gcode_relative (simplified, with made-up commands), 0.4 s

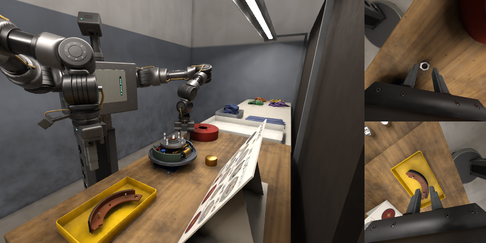R 550 -225 172, 0 0 -100, -100 5 0, 22. L 387 315 39, 0 -1 -100, 71 70 0, 35. Base. Camera 1039 -355 425, -68 68 -27, 70 71 2

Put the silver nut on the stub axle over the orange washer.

T2 G91 G1 X-1.2 Y-1.6 Z-16.6 A0.2 B0.0 C0.0 S35.5
